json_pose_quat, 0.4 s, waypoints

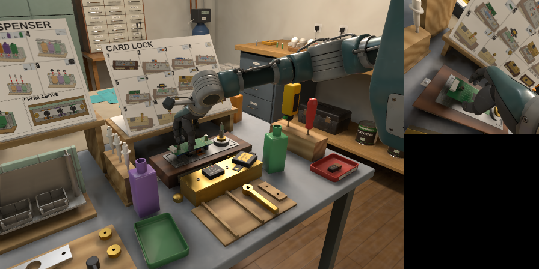R 608 140 891, 0 1 -100, 100 2 0, 52, tips 15 14 124, 24 80 125, 6 80 125, -10 40 66, -22 39 59. Camera -84 472 1288, 78 -44 -44, -50 -87 -1
{"arm": {"position": [0.608, 0.140, 0.891], "rotation": [0.003, -0.698, -0.716, -0.001], "gripper": 0.052, "thumb": [0.015, 0.014, 0.124], "index": [0.024, 0.080, 0.125], "middle": [0.006, 0.080, 0.125], "ring": [-0.010, 0.040, 0.066], "little": [-0.022, 0.039, 0.059]}}

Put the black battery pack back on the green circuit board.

{"arm": {"position": [0.607, 0.140, 0.906], "gripper": 0.051, "thumb": [0.016, 0.013, 0.124], "little": [-0.021, 0.039, 0.059]}}
